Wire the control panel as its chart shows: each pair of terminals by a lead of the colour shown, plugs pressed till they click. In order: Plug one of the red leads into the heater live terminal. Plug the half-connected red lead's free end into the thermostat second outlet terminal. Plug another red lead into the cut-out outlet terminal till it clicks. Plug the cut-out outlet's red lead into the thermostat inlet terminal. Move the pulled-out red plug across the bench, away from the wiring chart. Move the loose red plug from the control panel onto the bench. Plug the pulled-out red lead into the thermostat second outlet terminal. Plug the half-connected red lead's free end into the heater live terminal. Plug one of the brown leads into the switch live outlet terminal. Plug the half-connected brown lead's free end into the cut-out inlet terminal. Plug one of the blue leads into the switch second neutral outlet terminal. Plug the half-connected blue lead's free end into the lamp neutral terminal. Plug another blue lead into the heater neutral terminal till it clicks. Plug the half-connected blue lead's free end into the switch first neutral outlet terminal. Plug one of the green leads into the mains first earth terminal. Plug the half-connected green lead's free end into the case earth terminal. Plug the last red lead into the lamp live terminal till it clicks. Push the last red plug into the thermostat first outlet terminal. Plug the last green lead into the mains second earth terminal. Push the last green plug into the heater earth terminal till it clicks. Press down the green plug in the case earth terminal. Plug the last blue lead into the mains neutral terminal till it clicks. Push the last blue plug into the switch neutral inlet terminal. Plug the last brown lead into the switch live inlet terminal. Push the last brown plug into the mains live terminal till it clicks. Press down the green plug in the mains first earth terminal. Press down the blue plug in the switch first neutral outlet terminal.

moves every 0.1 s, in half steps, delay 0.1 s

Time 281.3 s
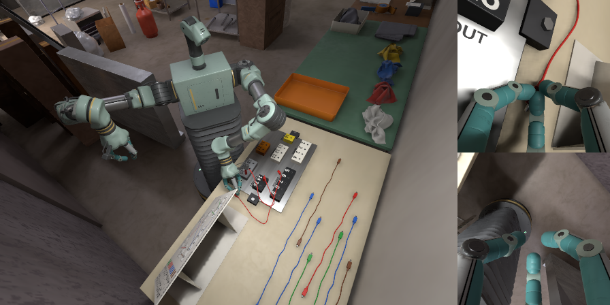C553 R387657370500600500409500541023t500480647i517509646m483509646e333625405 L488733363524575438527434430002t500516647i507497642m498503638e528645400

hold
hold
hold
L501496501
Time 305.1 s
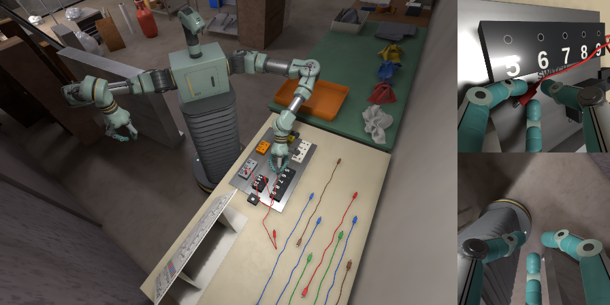C553 R380657396500600500409500541023t500480647i517510646m483509646e326625431 L541731388491581442489441420019t500518647i515492646m485492646e581651474

L500506503i501498501
Lm499498502
Li501497502
Li501496502m498497502
Lt500497500i485507492m516507491
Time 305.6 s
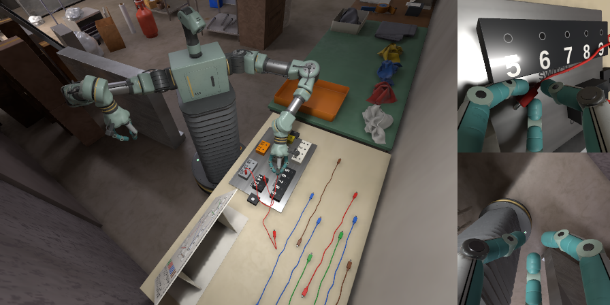C553 R380657396500600500409500541023t500480647i517510646m483509646e326625431 L541732388491581442489441420017t500518647i515493645m486493646e581651474

Li485507492
Li487505493
Li488501495m513502494
Lt500499499i488500495
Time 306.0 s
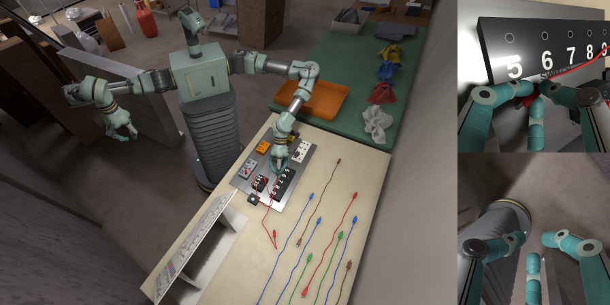C553 R380657396500600500409500541023t500480647i517510646m483509646e326625431 L541733388491581442489442420010t500516647i512498644m489497643e581652474

hold
Lt500498499
hold
hold
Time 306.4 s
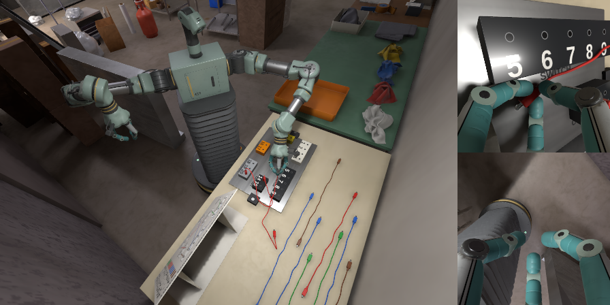C553 R380657396500600500409500541023t500480647i517510646m483509646e326625431 L541733388491581442489442420010t500516647i512497644m489497644e581652474

hold
L501480501
L501462501500502500500
L501436501500506500500e501454507
L500414503500510500500e501436513
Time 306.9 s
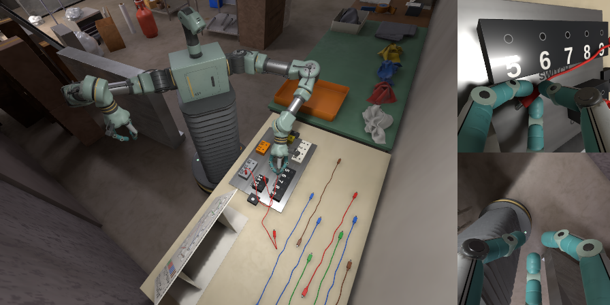C553 R380657396500600500409500541023t500480647i517510646m483509646e326625431 L541730388491581442489442420010t500515647i512497644m489497644e581649475

L500392503500514500500
L503376500500516500500e503432527
L520370498500518500500e507448534
L541374495500520500500
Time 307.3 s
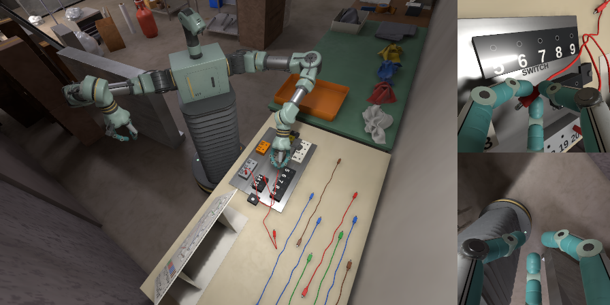C553 R380657396500600500409500541023t500480647i517510646m483509646e326625431 L541714388487581443483442421010t500515647i512497644m489497644e582638479

L573398490500520500500
L601424486500522500500
L621454481500522500500
L631480480500522500500
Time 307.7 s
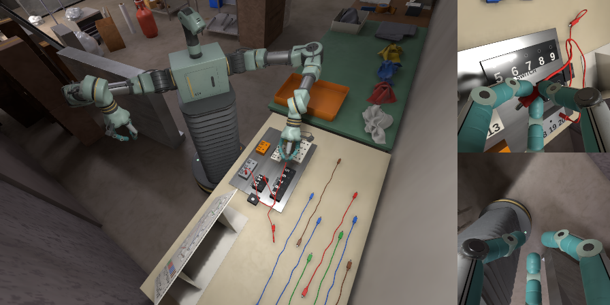C553 R380657396500600500409500541023t500480647i517510646m483509646e326625431 L552698386481581445474442423010t500515647i512497644m489497644e584636485

L632506481499520501500
L627532481499520501500
L608564485497520500500
L581590488499520499500
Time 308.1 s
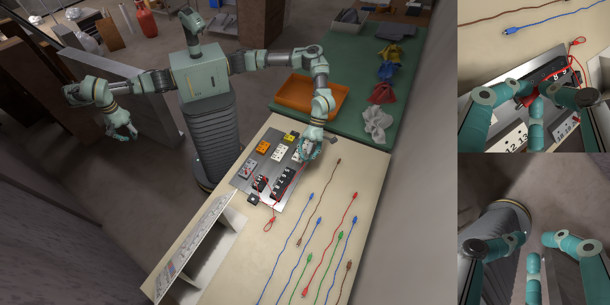C553 R380657396500600500409500541023t500480647i517510646m483509646e326625431 L570698383475581447467442425010t500515647i512497644m489497644e585640484

L550608495499520499500
L526612498499518499500
L510604502499516499500
L503590503499512499500
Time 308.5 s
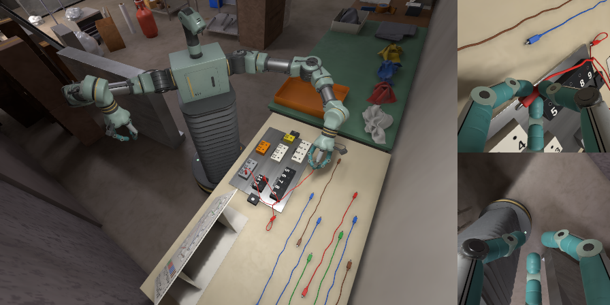C553 R380657396500600500409500541023t500480647i517510646m483509646e326625431 L581714381470581450460442430010t500515646i512497644m489497644e583651478

L500568503499508499500
L499550501
L499536501
L500530503
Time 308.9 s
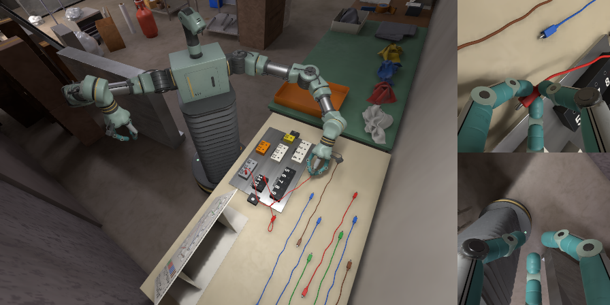C553 R380657396500600500409500541023t500480647i517510646m483509646e326625431 L581727381467581452455441432010t500515646i512497644m489497644e582658475

L498526504
L497526503
L499524501500502500500
L499520501
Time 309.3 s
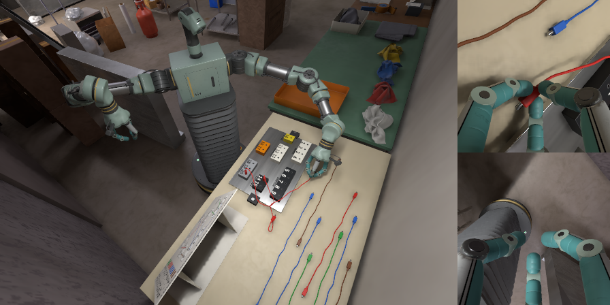C553 R380657396500600500409500541023t500480647i517510646m483509646e326625431 L581732381467581452455442432010t500515646i512497644m489497644e581662474

L499514501
hold
hold
hold
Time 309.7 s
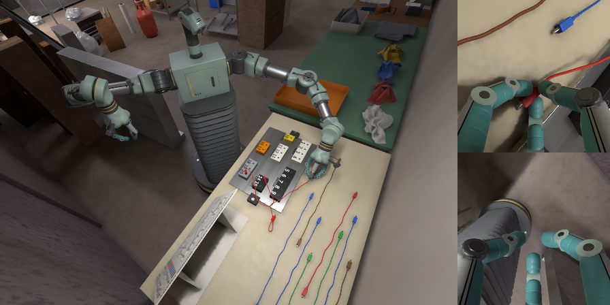C553 R380657396500600500409500541023t500480647i517510646m483509646e326625431 L581735381467581452454442433010t500515646i512497644m489497644e580663473

hold
Lt500512499i507496499m493496499
Lt500509497
Lt500511498i507496499m493496499
Lt500506500i509494500m491494500
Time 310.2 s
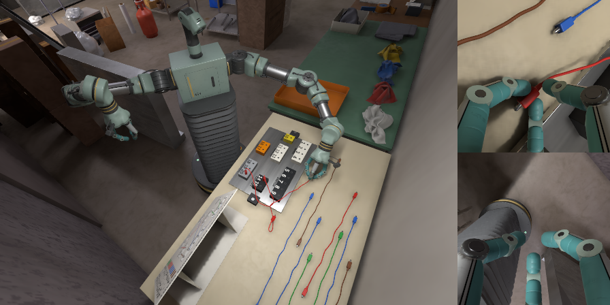C553 R380657396500600500409500541023t500480647i517510646m483509646e326625431 L581735381467581452454442433020t500523645i515495643m486495643e580663473

Lt500503502i505495502m495495502
Lt500500502i502497503m493493505
Li499498503m495493504
Li497498503m495494504
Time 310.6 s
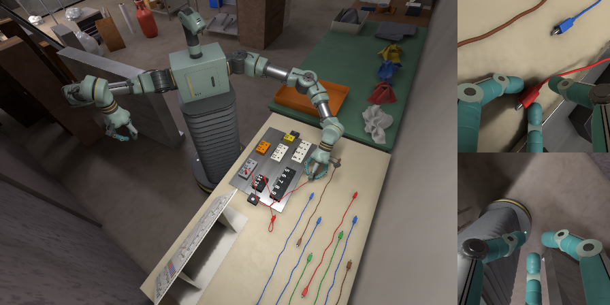C553 R380657396500600500409500541023t500480647i517510646m483509646e326625431 L581734381467581452455441433032t500528646i521490644m481490644e580663473

Lt500499500i497497503m494494504
Li498496503
Li500495502m493495504
Li502494500m493496503
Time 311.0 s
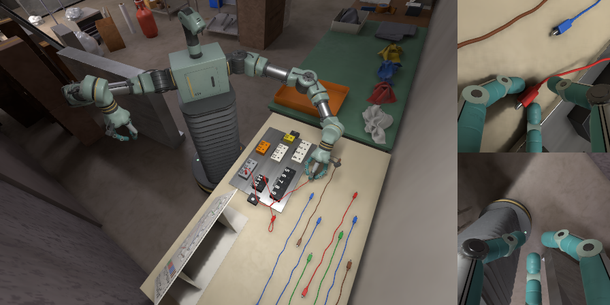C553 R380657396500600500409500541023t500480647i517510646m483509646e326625431 L582734381467581451455441433031t500526646i519490647m480489646e580663473

Li504494498m493496502
Li506493498m493497501
L497496506t500496500i497501501m504501500
L500478508i500501502m503500501
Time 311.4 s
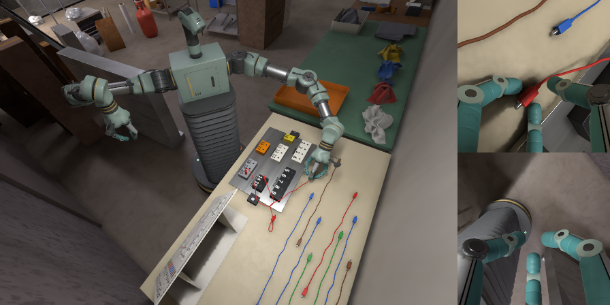C553 R380657396500600500409500541023t500480647i517510646m483509646e326625431 L581734381467581452454441433033t500526646i521487644m479490646e580663473

L504458516t500496500i500500502
L515438525t500496500i497502500m502501500e515460522
L517436530t500494498i492505497m508505496
L517442530t500498500i498501500m501501500
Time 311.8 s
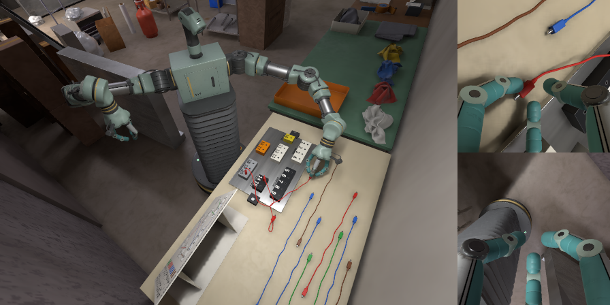C553 R380657396500600500409500541023t500480647i517510646m483509646e326625431 L583728383467581452454442433026t500521646i519489646m483490647e582660476

L513460523t500495498i494504497m508504497
L508476514t500489495i487507493m514508493
Lt500499500i498501500m502501500
Lt500505503i505497504m492496504
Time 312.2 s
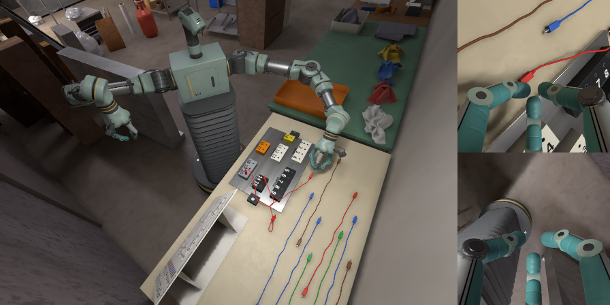C553 R380657396500600500409500541023t500480647i517510646m483509646e326625431 L585722386467581452454442433003t500512643i509495642m494496642e584655480

Lm489494505
hold
R503498503 L497494503
R515498502500496500500 L499484501i501499500m499499500
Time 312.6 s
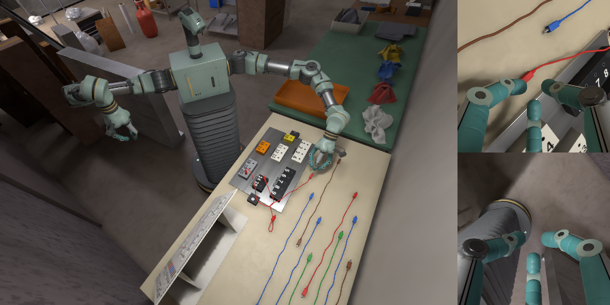C553 R380657396500600500409500541023t500480647i517510646m483509646e326625431 L585722387467581452454442433021t500519647i516491647m484491647e584655480

R535498503500490500500 L499468501
R562498503500480500500 L499448501
R585498504500474500500 L500430503
R609498503500466500500 L500418503
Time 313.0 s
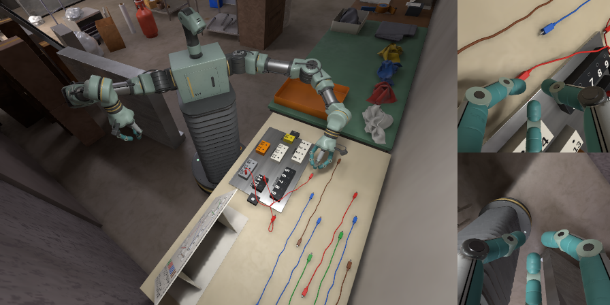C553 R386657396500600500407500535023t500480647i517510646m483509646e328624429 L585717386467581452454441433023t500519647i517490647m483490647e584653481

R624500502500460500500 L500410503
R636504503500456500500 L499414501
R641508503500454497500 L497424503
R643514505500454497500 L497440503
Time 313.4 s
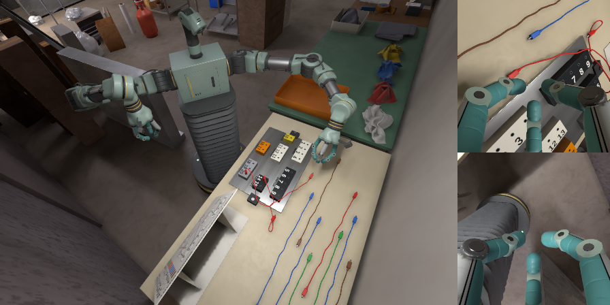C553 R408657396499600500401499512023t500480647i517510646m483509646e345620416 L585703386467581452455442433023t500519647i517490647m483490647e585646482

R640518504500454497500 L497454503
R633522503499456499500
R623524504500460500500 L497484503
R607522504501464499500
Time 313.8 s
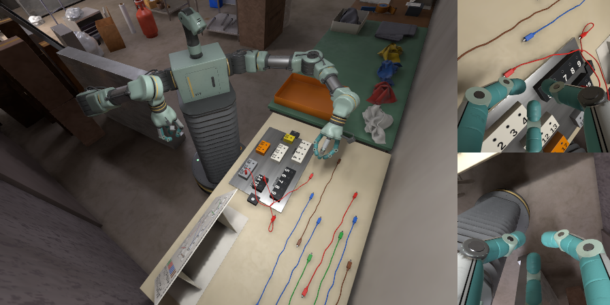C553 R428660396499600500401500490023t500480647i517510646m483509646e358619408 L585698387467581452455442433023t500519647i517490647m483490647e585644483

R590520504501470499500
R569514504500480497500
R549510503499488499500
R528506501
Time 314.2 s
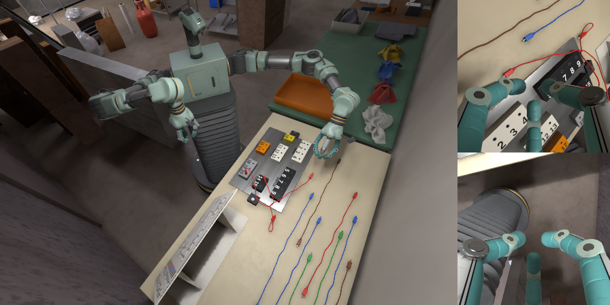C553 R443664396500600501403500474023t500480647i517510646m483509646e375619402 L585698387467581452455442433023t500519647i517490647m483490647e585643483

R513502502
hold
hold
hold
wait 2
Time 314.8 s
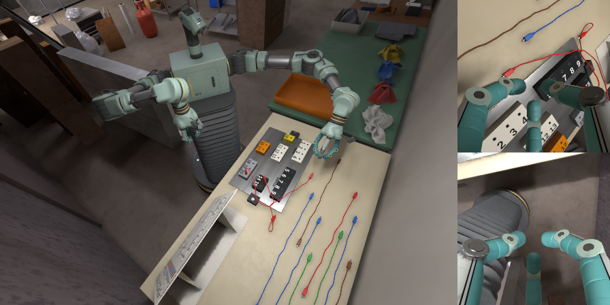C553 R445664396500600500404500473023t500480647i517510646m483509646e376619402 L585698387467581452455442433023t500519647i517490647m483490647e585643483

R494498500 L496496501
hold
L494496503
hold
R496498501
hold
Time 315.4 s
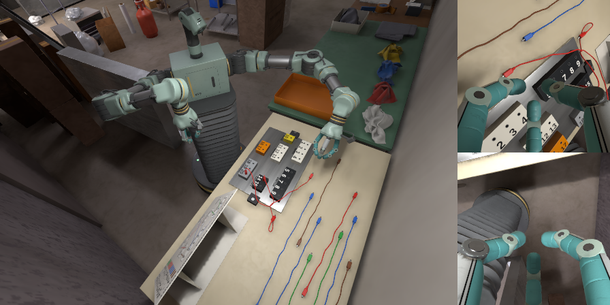C553 R445664396500600501404500473023t500480647i517510646m483509646e376619402 L585698387467581452454442433023t500519647i517490647m483490647e585643483

hold
B501499500
B505496500
R496498501 B512490500
B520484500
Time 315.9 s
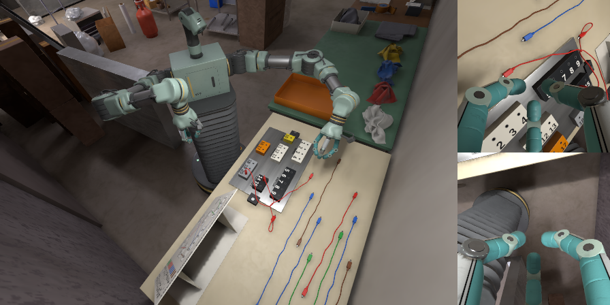C553 R444664395500600500404500473023t500480647i517510646m483509646e375619399 L584697386467581452455441433023t500519647i517490647m483490647e583643481

L493498493 B527477500
B534472500
B540467500
B545463500
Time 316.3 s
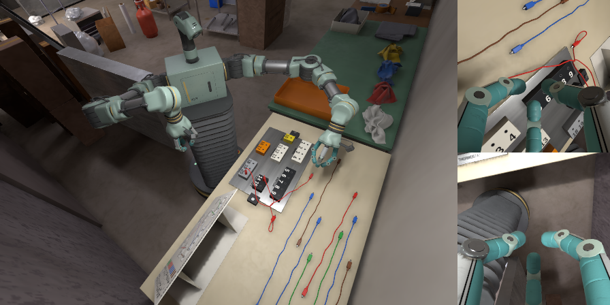C553 R439664383500600500404500473023t500480647i517510646m483509646e370619389 L579698374467581452455441433023t500519647i517490647m483490647e579643469

B549459500
B552457500
B555455500
B556454500
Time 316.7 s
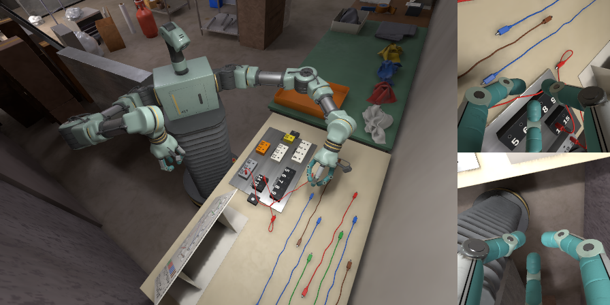C553 R429664360500600500404500473023t500480647i517510646m483509646e360619365 L569698350467581452455441433023t500519647i517490647m483490647e569643446

B556454500
B555455500
B554456500
B551458500
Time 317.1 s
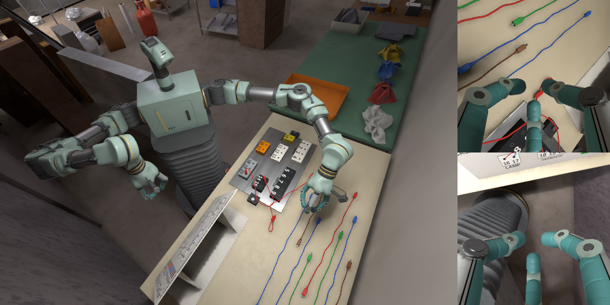C553 R416664329500600501404500473023t500480647i517510646m483509646e345619332 L556698320467581452454442433023t500519647i517490647m483490647e554643413

B546462500
B541466500
B536470500
B530475500
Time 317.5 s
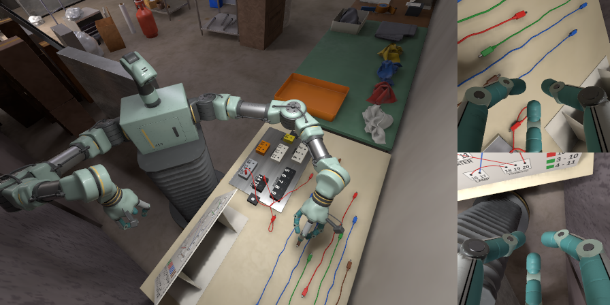C553 R406664307500600501404500473023t500480647i517510646m483509646e336619311 L546698297467581452454442433023t500519647i517490647m483490647e545643393

B522481500
B515488500
B508494500
hold
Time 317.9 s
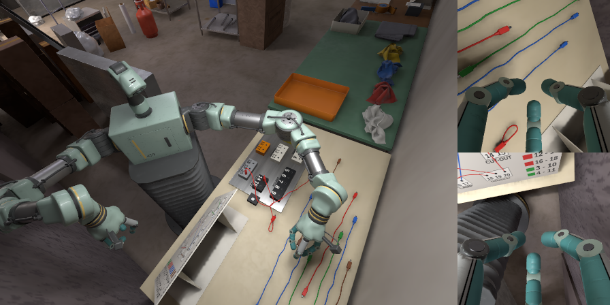C553 R401664297500600501404500473023t500480647i517510646m483509646e333619303 L541697287467581452454442433023t500519647i517490647m483490647e542643385

hold
hold
hold
hold
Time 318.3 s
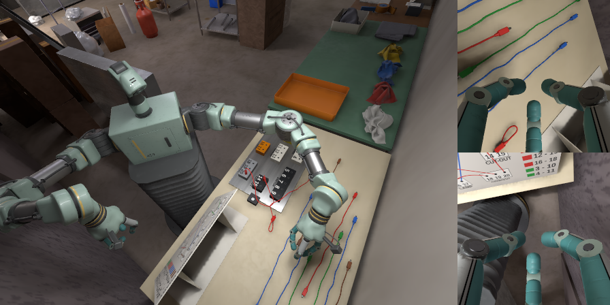C553 R402664298500600500404500473023t500480647i517510646m483509646e333619303 L542697288467581452455441433023t500519647i517490647m483490647e542643384

hold
hold
hold
L494496508500484500500t500499500i499501500m501501500
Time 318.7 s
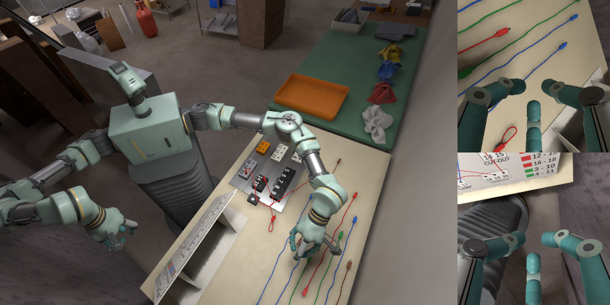C553 R401664297500600501404500473023t500480647i517510646m483509646e333619303 L542698287467581452455442433023t500519647i517490647m483490647e541643384

L491496511500468500500t500496498i496502498m504502498
L488496511499456501500t500499500i499500500m501500500
L487494512497450500500
R496498501 L487496512497448500500i501500501
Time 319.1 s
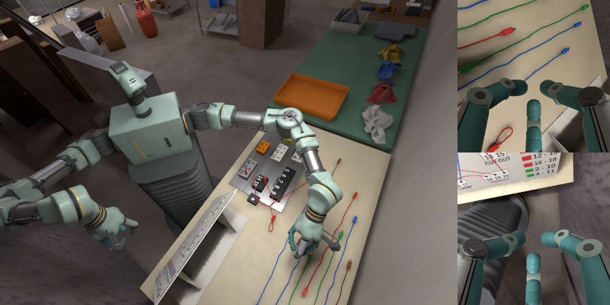C553 R402664297500600500404500473023t500480647i517510646m483509646e333619303 L541698288473581448463442427018t500517646i515491646m485491646e543643388

L487496512497448500500
L490496512499448501500
L488496511499448501500
L488496511499448501500
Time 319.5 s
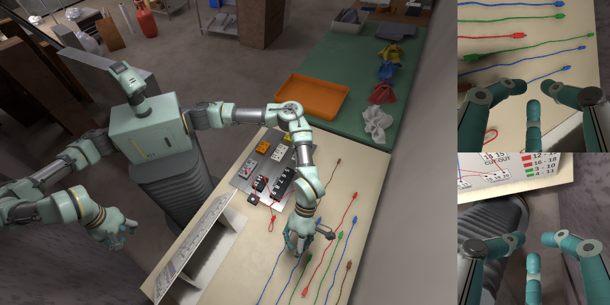C553 R401664297500600500404500473023t500480647i517510646m483509646e333619303 L540698290490581442487441420020t500518647i516491647m484491646e544640395

L488496511497448500500
L488494511497446500500
L487496512497446500500
L487496512497446500500e491480478
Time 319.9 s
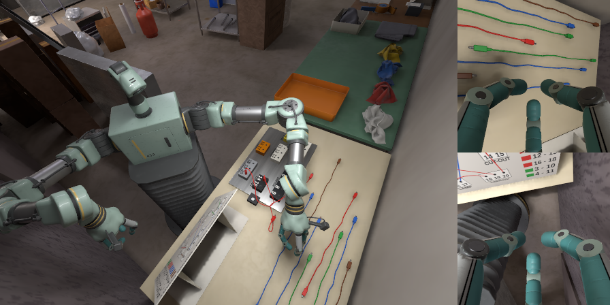C553 R401664297500600501404500473023t500480647i517510646m483509646e333619303 L539698292507580440510440421020t500518647i516491647m484491646e544638396

L487496512497448500500
L487496512499448499500
L487496512499448499500
L488496514499448499500
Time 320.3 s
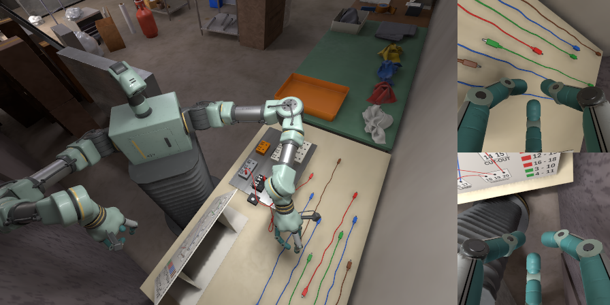C553 R401664297500600501404500473023t500480647i517510646m483509646e333619303 L538698293522579443529439426020t500518647i516491647m484491646e543636394

L488496514499448499500
L487496515499448499500
L485496514499446499500
L487498515499446499500
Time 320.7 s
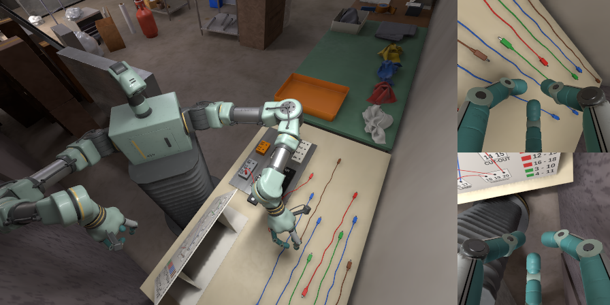C553 R401664297500600500404500473023t500480647i517510646m483509646e333619303 L537698296539579452551438440020t500518647i516491647m484491646e540633386

L487498515499448499500
L485500516499448499500e467480438
L485500516499448496500
L485502516499448496500
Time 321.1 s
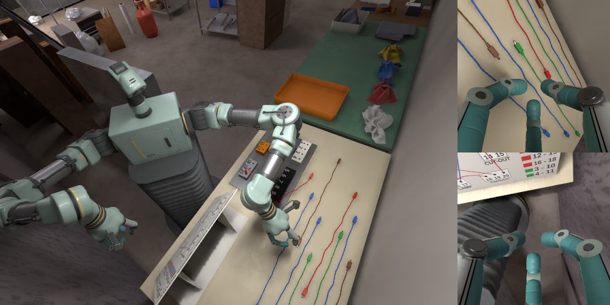C553 R401664297500600500404500473023t500480647i517510646m483509646e333619303 L536698298550578463564438455020t500518647i516491647m484491646e537631380

L485504516499448496500
L485506519499448496500
L485508519500448497500
L485510519500448497500
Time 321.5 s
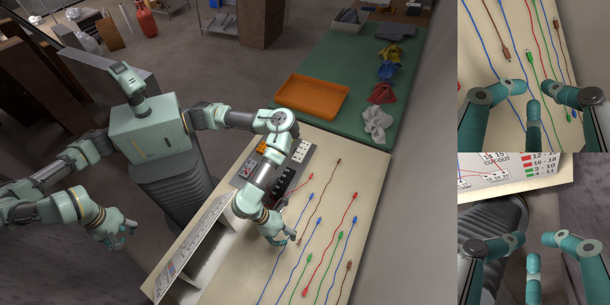C553 R401664297500600500404500473023t500480647i517510646m483509646e333619303 L534699301561577481573436478020t500518647i516491647m484491646e531628369

L485512519500448497500
L485514519500448494500
L484516521500448494500
L486518521500448494500
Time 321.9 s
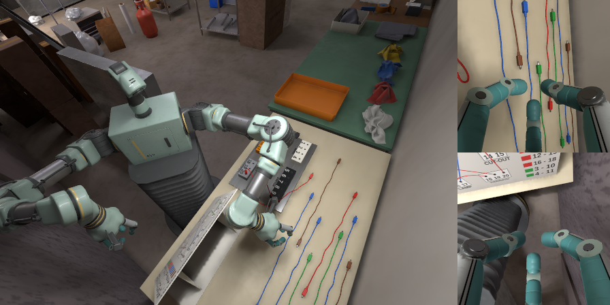C553 R401664297500600500404500473023t500480647i517510646m483509646e333619303 L532701304565576496576435496020t500518647i516491647m484491646e527629363

L485522522500448494500
L486524523502448496500
L485526522502448496500
L486530523503448494500
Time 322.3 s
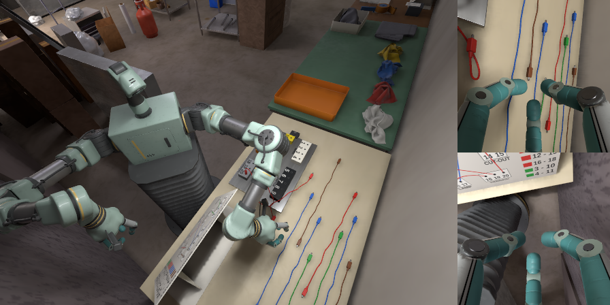C553 R401664297500600500404500473023t500480647i517510646m483509646e333619303 L530705308565574518571433520020t500518647i516491647m484491646e521632354

L485534525502448493500
L485540525505450493500
L485544528505450493500
L483548529505450493500
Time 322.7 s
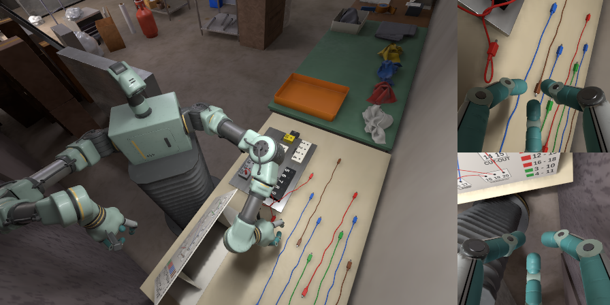C553 R401664297500600500404500473023t500480647i517510646m483509646e333619303 L528710311561572534562430535020t500518647i516491647m484491646e518636350

L483552532505448493500
L482556533505450493500
L482556533506454495500
L485550530506464495500
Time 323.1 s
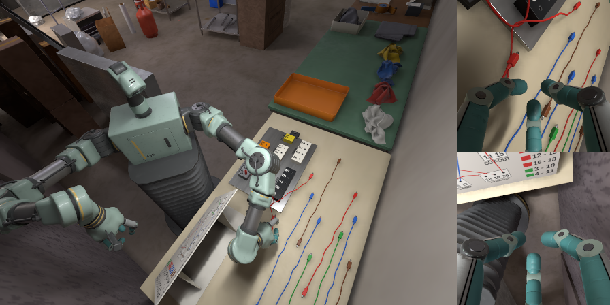C553 R401664297500600500404500473023t500480647i517510646m483509646e333619303 L525718316551568552548427549020t500518647i516491647m484491646e515645346

L486540526
L489524518501488499500
L494512511
hold
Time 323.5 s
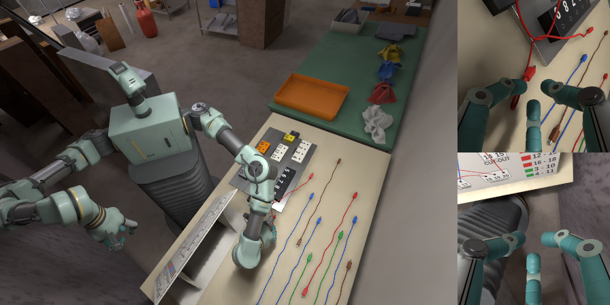C553 R401664297500600501404500473023t500480647i517510646m483509646e333619303 L523726321543566561538425554020t500518647i516491647m484491646e514652344

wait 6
L500496503
hold
hold
L508504514
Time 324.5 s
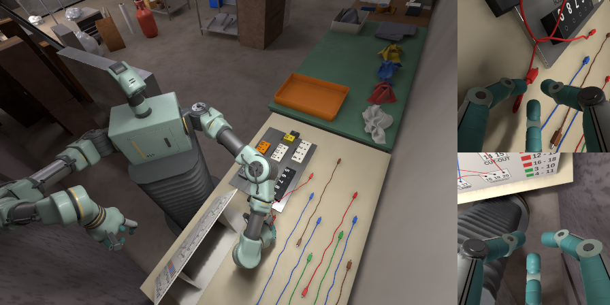C553 R401664297500600501404500473023t500480647i517510646m483509646e333619303 L523726321543566562538425554020t500518647i516491647m484491646e514652344

L517512528
L525524539
R500498503 L528532545
L521534535
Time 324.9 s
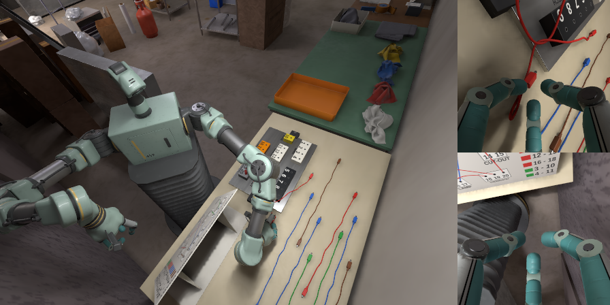C553 R401664297500600501404500473023t500480647i517510646m483509646e333619303 L525728324543566562538425554020t500518647i516491647m484491646e516653346

L513532523501500499500
L504522510
hold
hold
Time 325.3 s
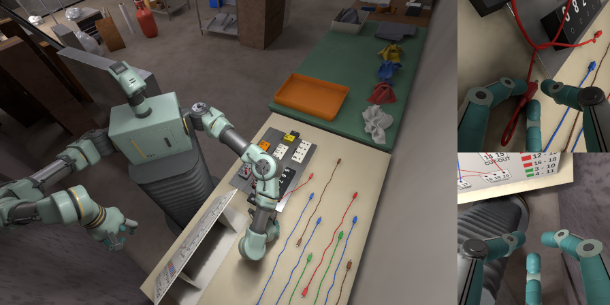C553 R401664297500600500404500473023t500480647i517510646m483509646e333619303 L528734328543566562537424554020t500518647i516491647m484491646e519657349

hold
hold
hold
hold
